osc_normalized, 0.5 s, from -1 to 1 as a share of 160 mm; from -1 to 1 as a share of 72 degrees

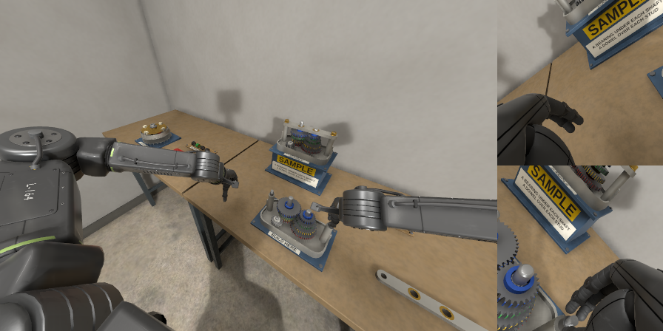R 495 -85 141, 0 0 -100, 100 -9 0, 12, tips 13 25 104, 20 49 105, 5 50 105, -8 36 47, -19 35 42. L 496 261 131, 0 0 -100, -100 -9 0, 75, tips 13 4 104, 20 -83 105, 5 -83 105, -8 -34 55, -17 -33 50. Base. Camera 134 34 576, 72 30 -62, 39 -92 0

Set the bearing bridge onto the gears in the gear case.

[-0.128, -0.527, -0.111, -0.001, 0.000, -0.043, -0.25, -0.001, -0.102, 0.001, 0.000, 0.126, 0.000, 0.000, 0.113, 0.000, 0.001, -0.007, 0.043, 0.004, -0.013, 0.035, -0.001, 0.002, 0.000, 0.000, 0.000, 0.000, -0.85, 0.000, 0.000, 0.000, 0.000, 0.000, 0.000, 0.000, 0.000, 0.000, 0.000, 0.000, 0.000, 0.000, 0.000, 0.000, 0.000, 0.000, 0.000]
